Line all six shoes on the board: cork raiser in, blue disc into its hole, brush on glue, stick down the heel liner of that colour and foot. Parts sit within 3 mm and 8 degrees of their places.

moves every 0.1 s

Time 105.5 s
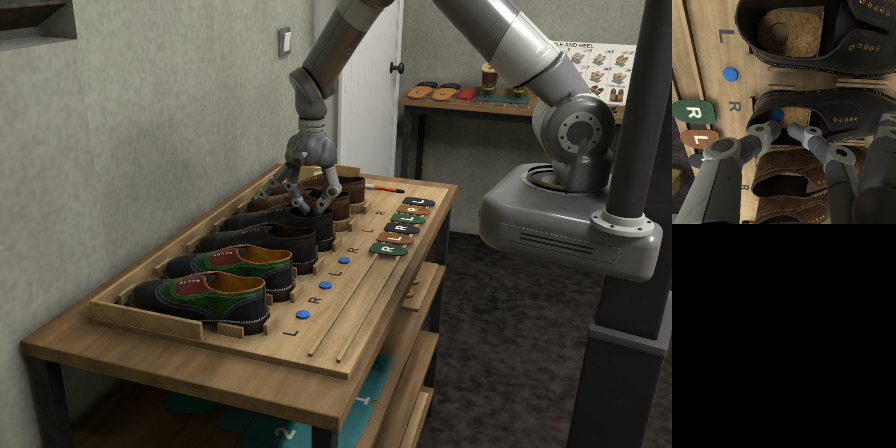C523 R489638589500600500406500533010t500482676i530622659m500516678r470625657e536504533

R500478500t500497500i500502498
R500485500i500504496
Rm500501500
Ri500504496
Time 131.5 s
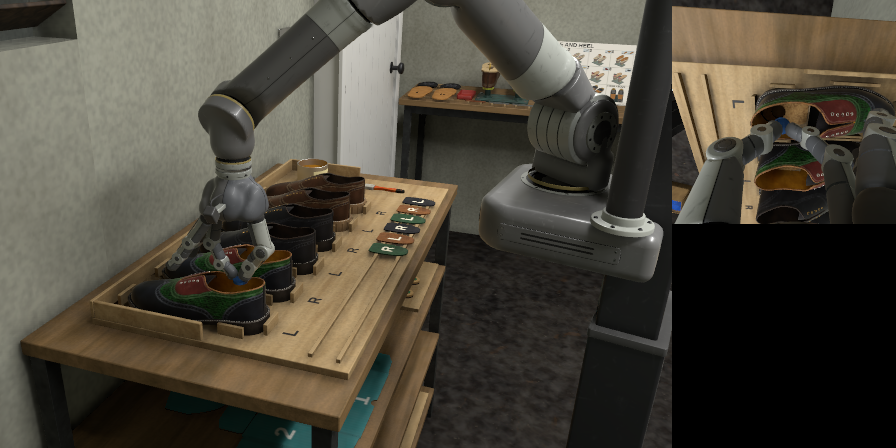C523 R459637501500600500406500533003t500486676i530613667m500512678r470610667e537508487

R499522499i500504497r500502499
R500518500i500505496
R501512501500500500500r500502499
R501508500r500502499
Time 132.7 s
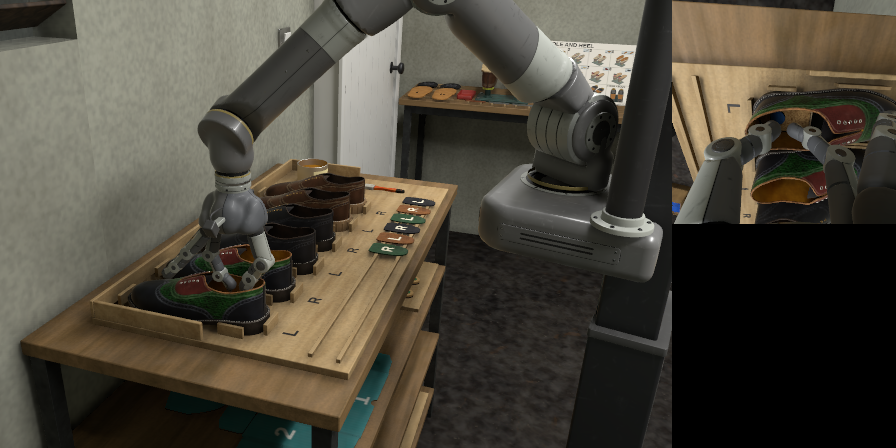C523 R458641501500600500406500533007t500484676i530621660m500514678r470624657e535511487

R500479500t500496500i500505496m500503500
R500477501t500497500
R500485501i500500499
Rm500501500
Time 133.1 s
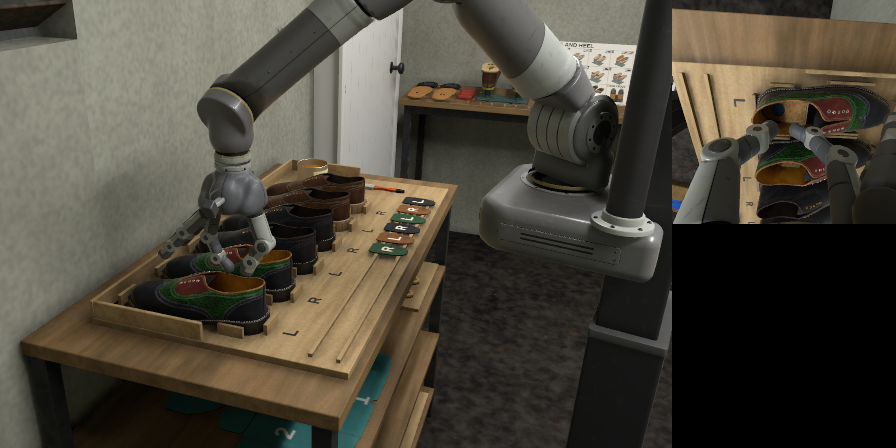C523 R458633501500600500406500533013t500480676i530624657m500517678r470625657e538507488

R500501499
Ri500501500
hold
hold
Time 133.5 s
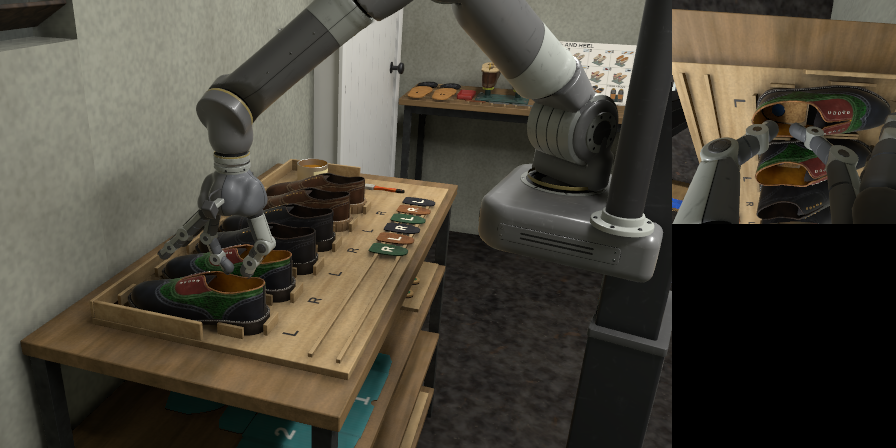C523 R458633501500600500406500533014t500480676i530626656m500518678r470625657e538507488

R497497509501500502500t500492500m500509500
R493494520502500505500t500483500m500517500
R489490533502500509500t500476500m500524500
R485487543503500512500t500472500m500527500e507489511
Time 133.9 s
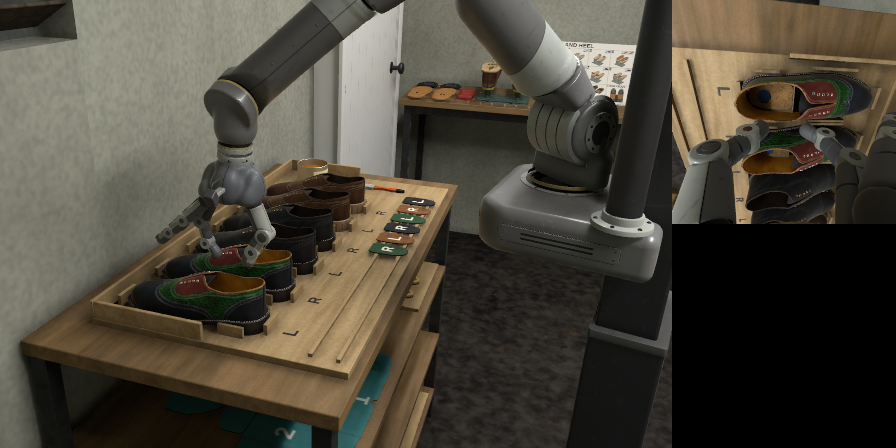C523 R454630512490599503406490533049t500463676i530624658m500536678r470625657e539505491

R482486550505500514500t500471500m500528500e506489513
R482489551505500514500t500470500m500528500e504490518
R483496549505500513500t500468500m500528500
R486502541504500512500t500470499m500528499
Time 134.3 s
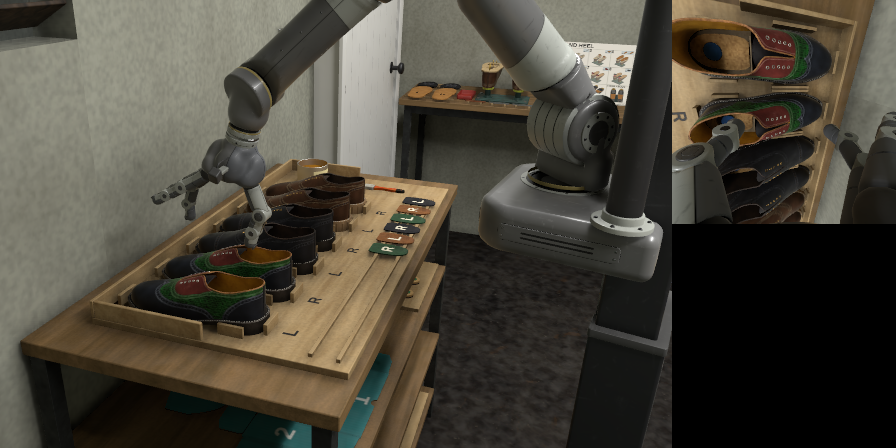C523 R446627533471595510410469531118t500429677i530624658m500571679r470625657e540501498

R490504527503500509500t500476500m500523500
R494503516502500505500m500516499
R497502507m500507500
Rt500495499
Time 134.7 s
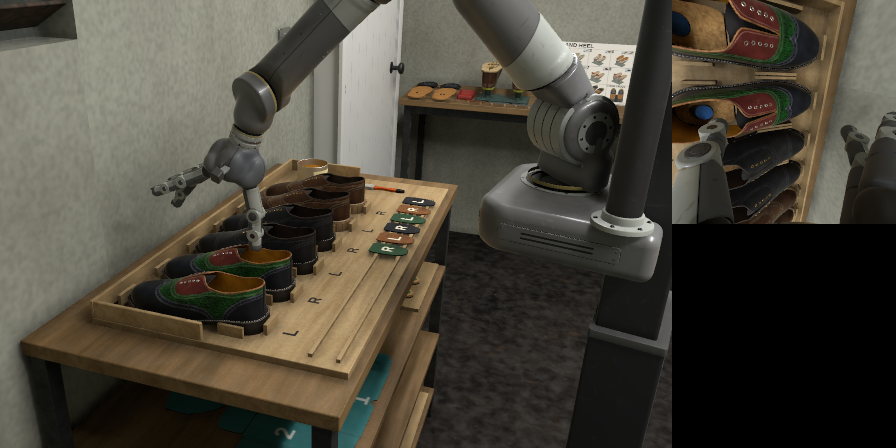C523 R444628540465593512412463530152t500410677i530624658m500591678r470625657e539501503

Rt500497499
hold
hold
R500511500
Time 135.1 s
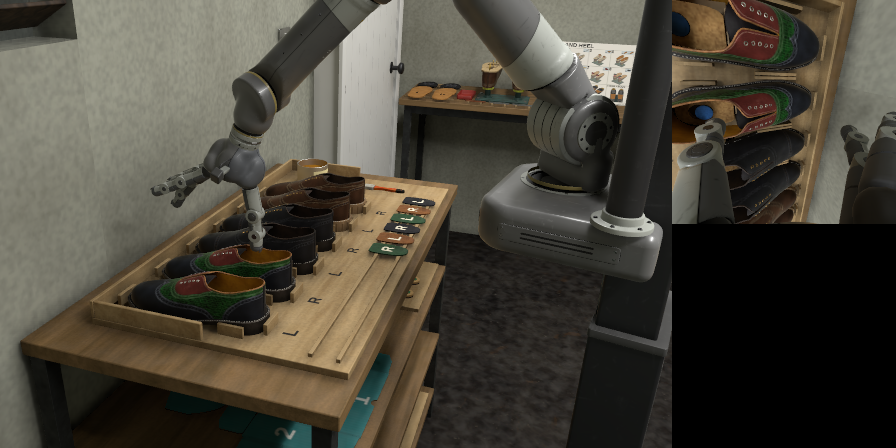C523 R444628539465593512412463530152t500408676i530624658m500591678r470625657e539501503

R499521501
R499526501500501501500
R500523501
R501516500
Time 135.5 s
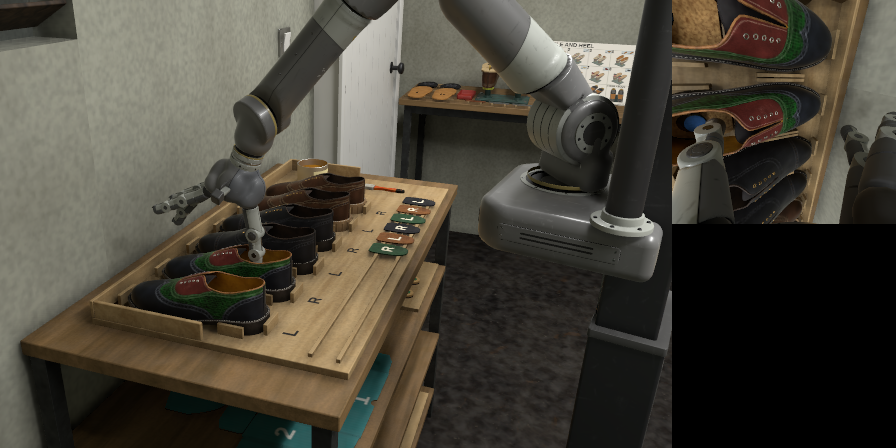C523 R444639540464593513413462531152t500407676i530624658m500591678r470625657e534505504

R501509500
R504504498
R508501497
R509499497
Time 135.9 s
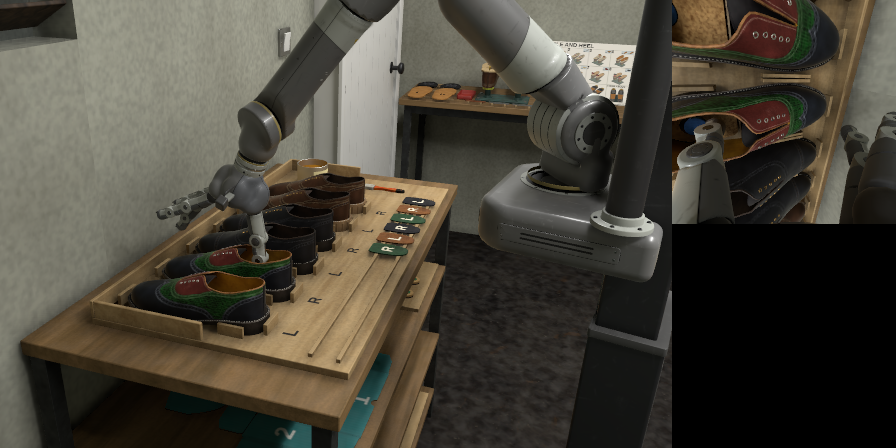C523 R446640539464593513413462531152t500407676i530624658m500591678r470625657e534505505

R507499497
R504500498
R503499499
R500488500
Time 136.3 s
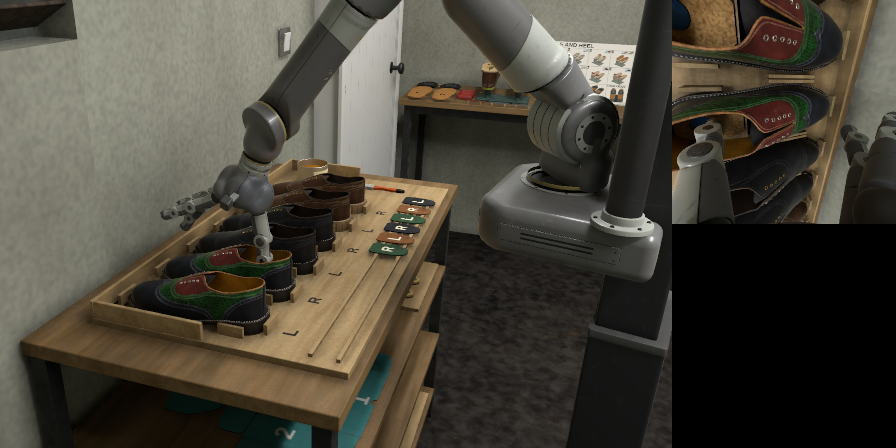C523 R448640538464593513413462531152t500407676i530624658m500591678r470625657e536504505

R497477501
R495475502
R494481502
R496489501
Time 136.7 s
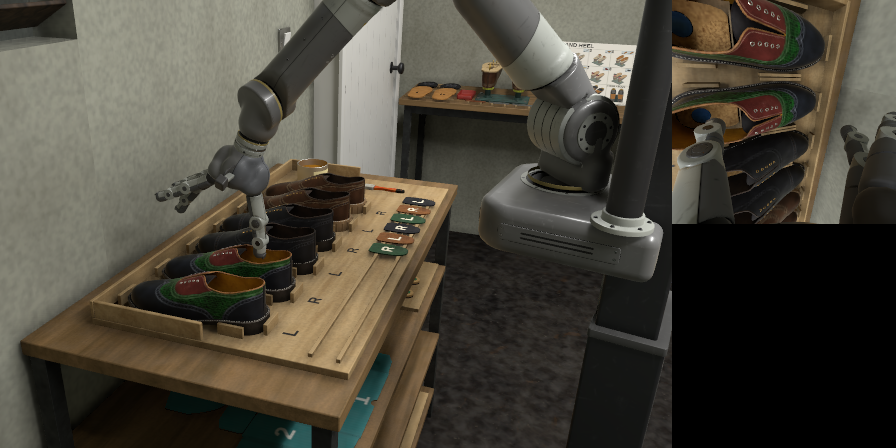C523 R445630539464593512413462531152t500407676i530624658m500591678r470625657e539501503

hold
hold
hold
hold
hold
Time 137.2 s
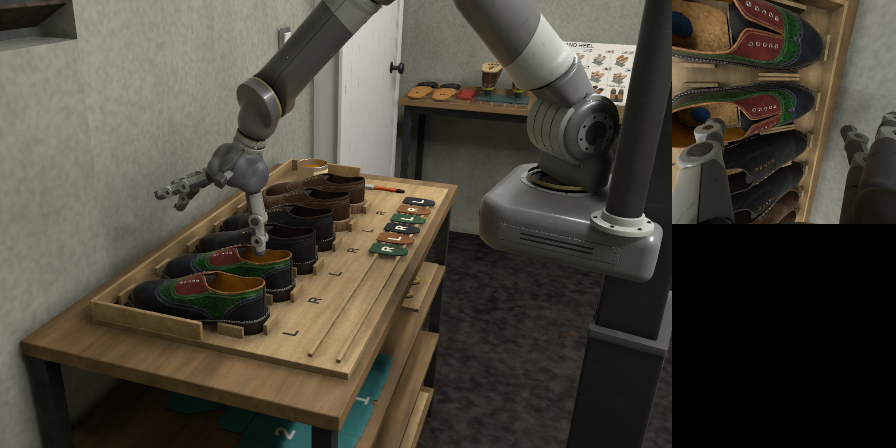C523 R445630539464593513413462531152t500407676i530624658m500591678r470625657e539501503

R503494509
R505489520
R508488530
R510491533
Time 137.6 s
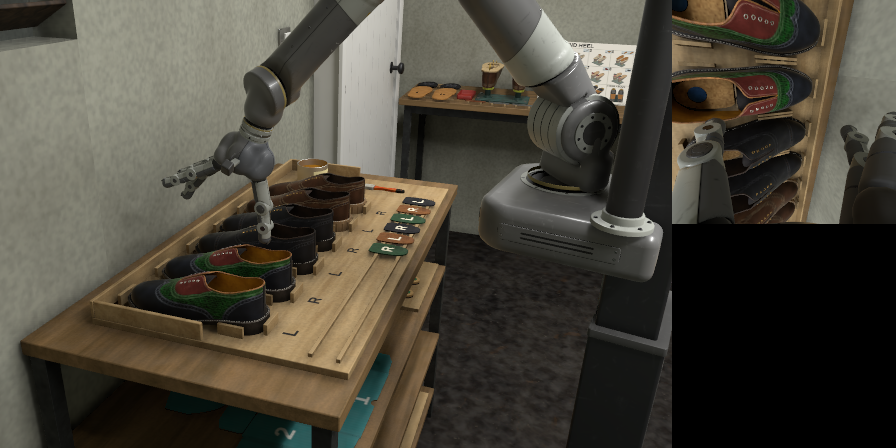C523 R448626548464592513413462531152t500407676i530624658m500591678r470625657e541498508

R509495528
R507499522
R507501524e499500512
R508503528
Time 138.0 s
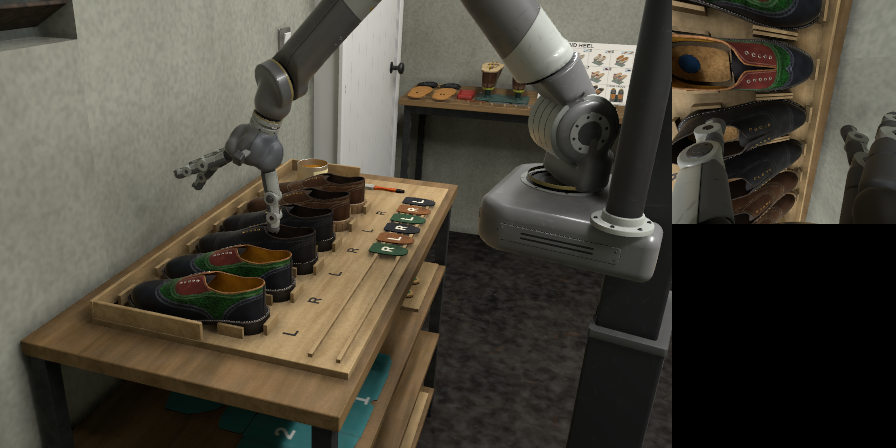C523 R451625559464593513413462531152t500407676i530624658m500591678r470625657e542497515

R507505526
R505507520
R504515514
R502524511
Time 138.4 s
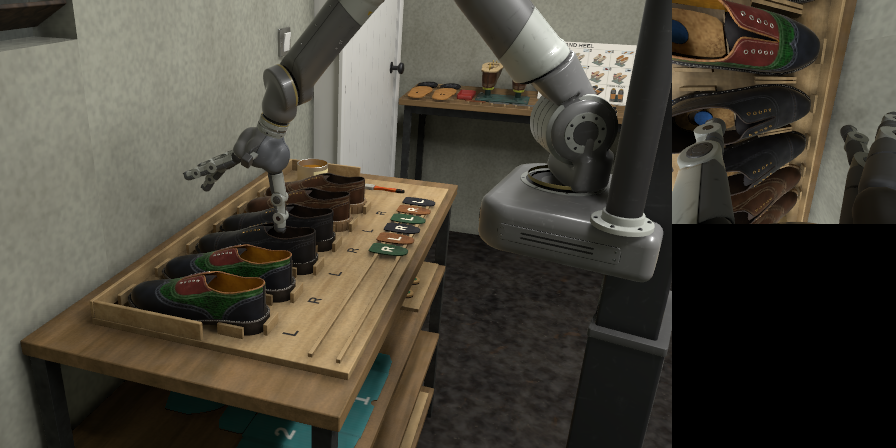C523 R454629567464593512413462531152t500407676i530624658m500591678r470625657e541498522

R501527506
R500524502
R500516499
R501509499500500500500
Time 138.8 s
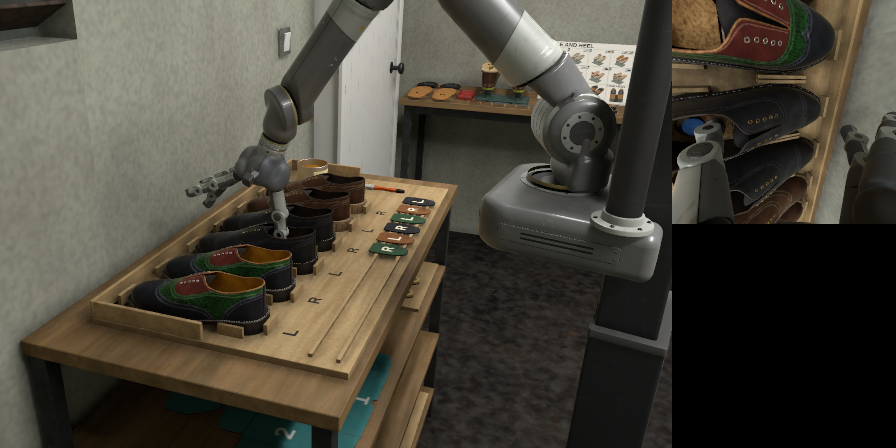C523 R454640568464593512413462531152t500407676i530624658m500591678r470625657e536503526

R505504499
R509501498
R508500498
R507500498
